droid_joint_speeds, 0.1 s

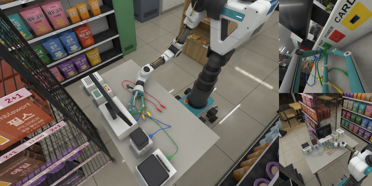R joints 8 16 -12 98 84 -34 116, 667 -49 40, 71 70 -8, -8 -4 -100, 2, tips 0 -13 197, 4 2 196, -4 3 196. Torso joints 339. Base. Camera 831 341 801, -30 -52 -80, -82 56 -6

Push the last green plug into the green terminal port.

[0.20, 0.09, 0.06, -0.29, 0.38, -0.37, -0.28, 0.77, 0.000, 0.000, 0.000, 0.000, 0.000, 0.000, 0.000, 0.000, 0.000, 0.000, 0.000, 0.000, 0.00]
